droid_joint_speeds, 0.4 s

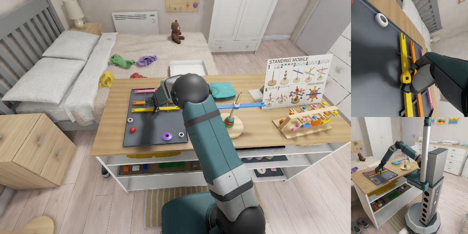R joints -20 50 89 -1 -31, 694 227 803, 25 -24 -94, 72 69 2, 21, tips 15 21 124, 15 70 125, 7 44 68. Torso joints 573. Base. Head -5 50. Camera 17 166 1520, 64 -6 -77, -10 -100 0

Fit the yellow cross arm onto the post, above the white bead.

[0.05, -0.29, 0.12, 0.16, 0.00, 0.93, -0.002, -0.008, 0.000, 0.001, 0.004, 0.001, 0.000, 0.000, -0.005, 0.000, 0.000, 0.000, 0.000, 0.00, 0.00]
